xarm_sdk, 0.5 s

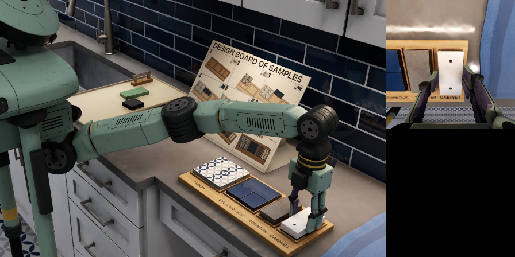R 557 -587 965, 1 0 -100, 0 -100 0, 49. Base. Camera -259 -1144 1681, 57 68 -46, 77 -63 3
arm.set_servo_cartesian([556.7, -587.0, 965.5, 180.0, -0.7, 0.0])
arm.set_gripper_position(347)
base.move(0.0, 0.0, 0.0)

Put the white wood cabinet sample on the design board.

arm.set_servo_cartesian([556.9, -586.7, 955.7, 180.0, -0.7, 0.0])
arm.set_gripper_position(279)
base.move(-0.1, 0.2, 0.0)
